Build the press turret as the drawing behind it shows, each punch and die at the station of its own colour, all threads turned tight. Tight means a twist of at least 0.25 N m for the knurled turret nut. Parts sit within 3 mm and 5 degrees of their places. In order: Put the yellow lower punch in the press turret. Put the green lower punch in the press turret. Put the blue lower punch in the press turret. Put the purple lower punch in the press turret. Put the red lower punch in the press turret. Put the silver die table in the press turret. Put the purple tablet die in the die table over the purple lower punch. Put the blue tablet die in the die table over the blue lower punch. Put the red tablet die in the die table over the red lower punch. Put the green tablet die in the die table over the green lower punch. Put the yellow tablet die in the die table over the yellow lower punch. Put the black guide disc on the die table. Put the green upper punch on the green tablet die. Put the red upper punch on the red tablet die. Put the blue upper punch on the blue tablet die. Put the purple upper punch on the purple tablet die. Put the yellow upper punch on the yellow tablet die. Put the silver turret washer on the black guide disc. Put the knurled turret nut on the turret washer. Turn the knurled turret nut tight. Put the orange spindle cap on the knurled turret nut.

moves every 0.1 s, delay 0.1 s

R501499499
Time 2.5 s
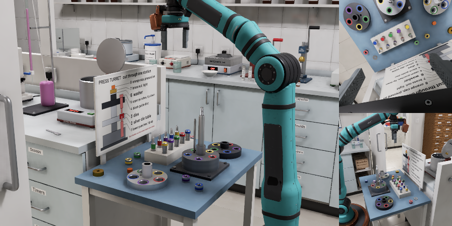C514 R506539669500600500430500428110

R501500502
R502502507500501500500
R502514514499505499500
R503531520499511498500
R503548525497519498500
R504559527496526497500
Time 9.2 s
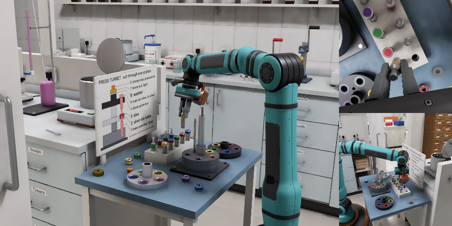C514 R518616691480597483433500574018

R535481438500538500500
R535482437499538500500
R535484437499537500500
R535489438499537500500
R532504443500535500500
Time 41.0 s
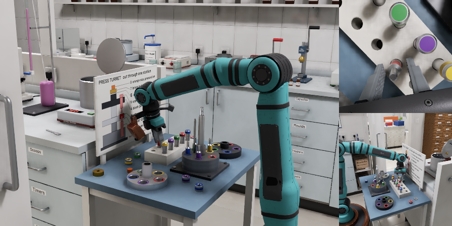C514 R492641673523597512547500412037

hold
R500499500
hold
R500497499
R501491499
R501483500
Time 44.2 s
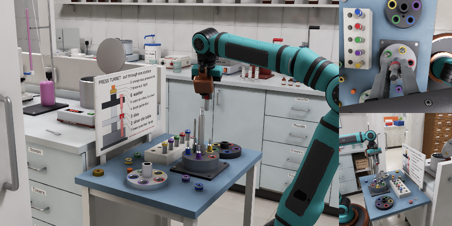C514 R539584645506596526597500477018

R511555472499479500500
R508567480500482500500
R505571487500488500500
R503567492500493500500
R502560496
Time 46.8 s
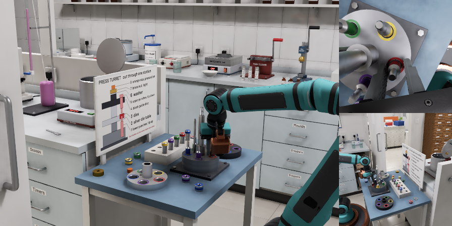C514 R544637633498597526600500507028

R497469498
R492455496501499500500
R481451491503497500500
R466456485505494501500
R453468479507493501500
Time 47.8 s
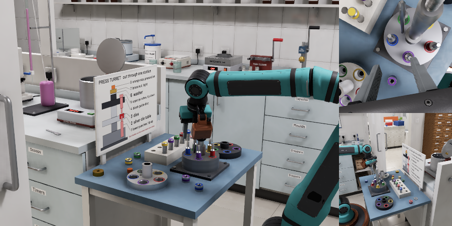C514 R518617622493592538598499520064

R430501467509490503500
R430505467509490503500
R433511469508490503500
R444521473507491503500
R457530479505493503500
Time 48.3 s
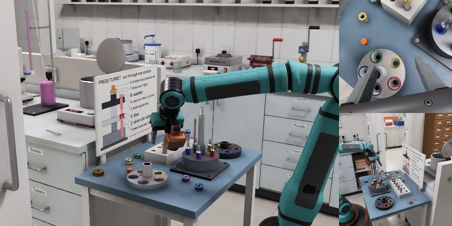C514 R492618611485587547595499531064

R474532487503495502500
R487527493
R495517497
hold
hold
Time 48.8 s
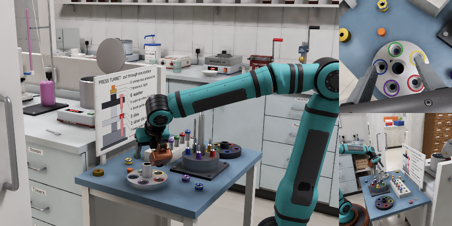C514 R481629605480584550593500537064

hold
hold
R502508500500500501500
R502518500501500501500
R502526500
R502529500
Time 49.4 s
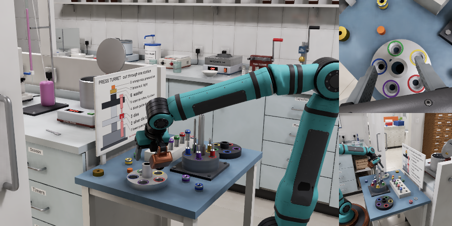C514 R481632605480584550593500537064

R501525500
R501519500
R501511500
hold
hold
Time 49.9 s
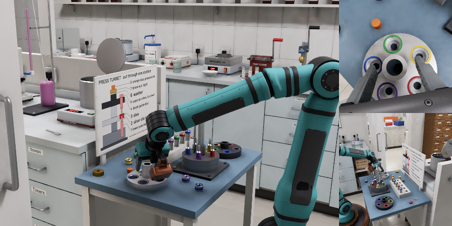C514 R481641605480584551593500537064

R501500499500500500460
R501499499500500500460
R501499499500500500460
R501499500500500500463
R501498500
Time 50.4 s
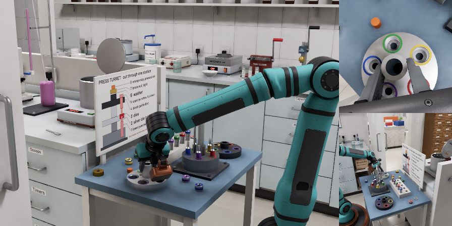C514 R481642605480584551593500537038

R501495500
R501490500
R501482500
R501475499
R501473499
R501473498
R501480499
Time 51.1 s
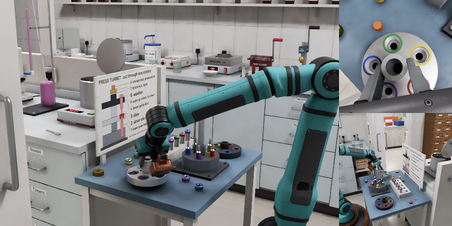C514 R481637605480584550593500537038

R501486499
hold
hold
hold
R502485499
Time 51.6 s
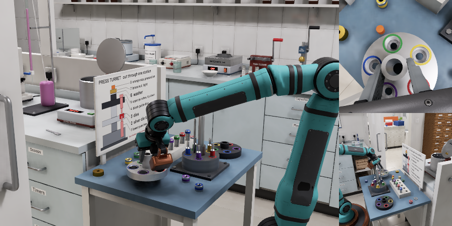C514 R481632605480584551593500537038

R502472500
R502453500
R503439501
R504429502
R505425503
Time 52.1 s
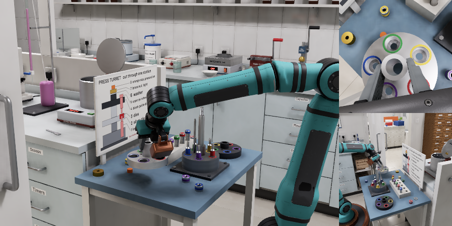C514 R481618606480584550593500537038

R507424504
R510423505
R514423508
R517424510
R522428514
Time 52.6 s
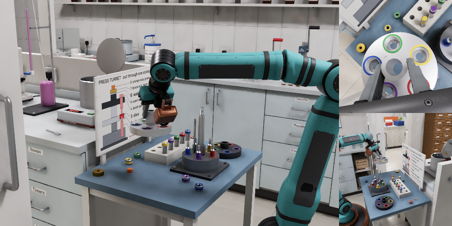C514 R485589608480584550593500537038

R527431518
R535439523
R542447527
R549461531
R554474534502500501500
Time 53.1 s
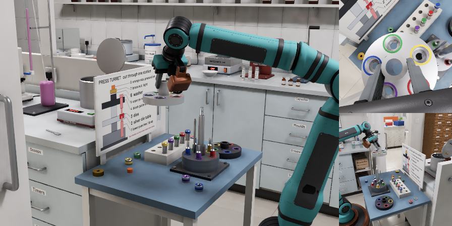C514 R497565616480584550593500538038

R558487537
R560496539
R561505539
R558512537
R549521531
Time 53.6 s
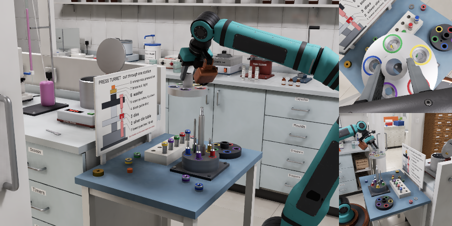C514 R520563632479583551592501538038

R539528523
R525529514
R514526507
R506516502
hold
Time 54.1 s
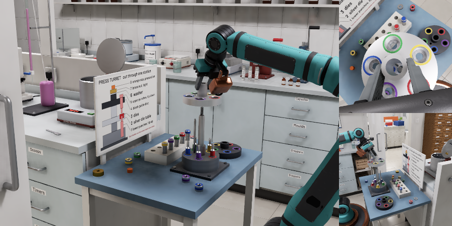C514 R533574640479583551593500538038

hold
R500498499
hold
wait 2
R501506499
R501515498500501500500
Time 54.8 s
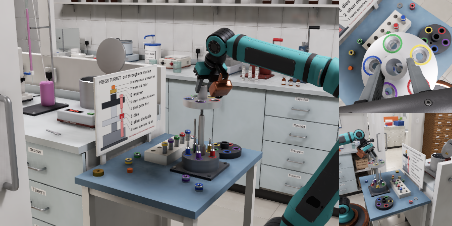C514 R533575640479583551593500538038

R501523498
R501525498
R501523499
R501520498
R501516499
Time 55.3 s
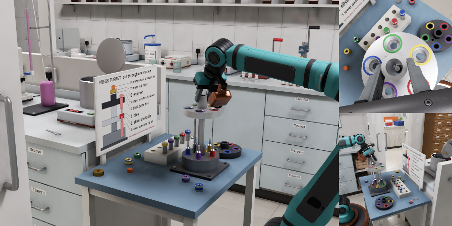C514 R533586640480583551593500537038

R501515498
R501517499
R501522499
R501529499
R501535499
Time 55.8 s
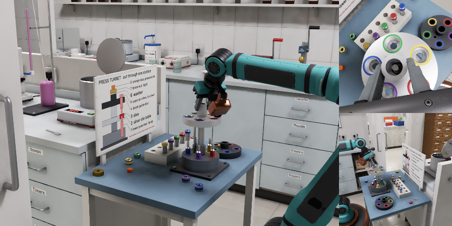C514 R533596640480583551593500537038

R501538499
R501537499
R501531499
R501524498
R501517498
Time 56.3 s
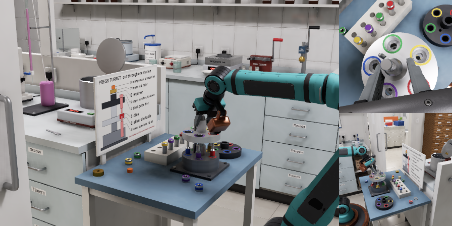C514 R533610640480583551593500537038

R501514498
R501511499
R501510499
R501505499
hold
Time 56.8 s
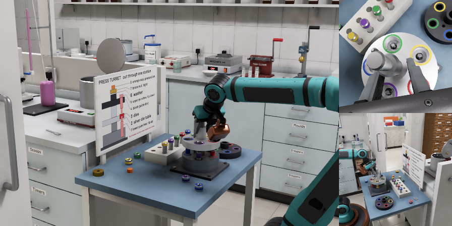C514 R533617640480584551593500537038

hold
R500500499500500500510
hold
hold
R500501500
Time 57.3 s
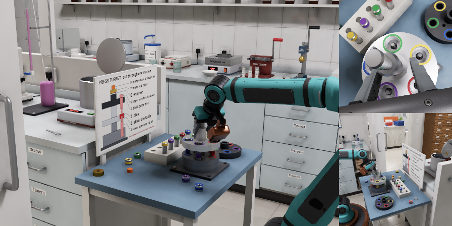C514 R533617639480583551593500537048

R500499500
R500489500
R501478499
R502469496500501500500
R504468489498504499500
R507482475495512498500
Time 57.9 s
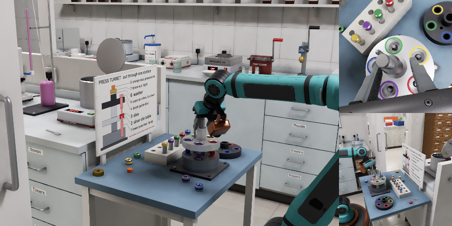C514 R533611639480584551593500536048

R511501460491521498500
R512522450488530498500
R510536445485536498503
R499545447483539499500
R485549451482541501500
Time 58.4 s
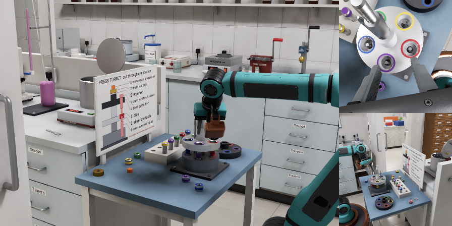C514 R536616620500592540600501497051

R467548461482541503500
R455546470483540505500
R454546480485536505500
R461545487487530506500
R474539492491521505500
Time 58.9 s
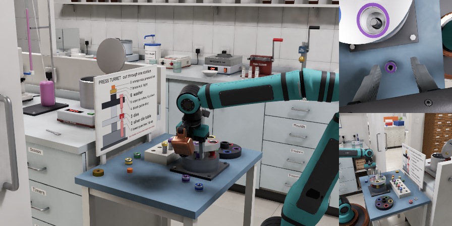C514 R523633609510598519587501450051

R486531495495512503500
R494519497
hold
hold
hold
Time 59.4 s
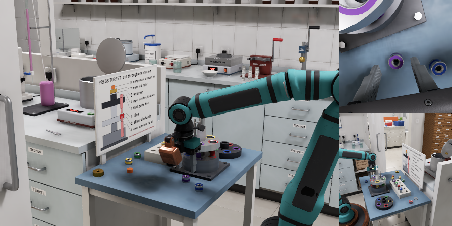C514 R517643608509599511579500438051

hold
R501505500
R501511501
R501517501
R501518500
R501515500500501501500
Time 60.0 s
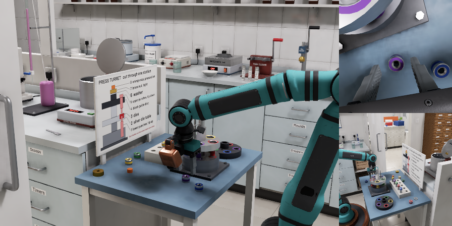C514 R517646608509599511579500439051

R501511499
R501506499
R500503499500500500500
hold
R500499500500500500460
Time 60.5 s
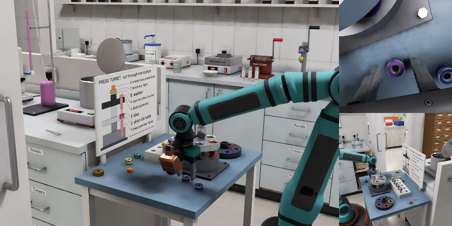C514 R517651608508599511578500438051

R501499500500500500460
R501499500500500500460
R501499499500500500471
R501498499
R501491499
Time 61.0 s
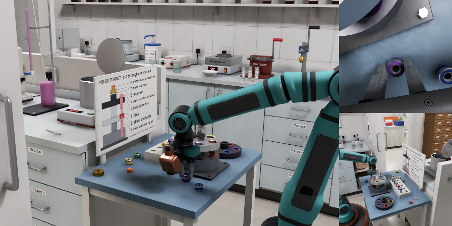C514 R517651608509599511578500438029

R501483500
R500475500
R501473500
R501479499
R501487499
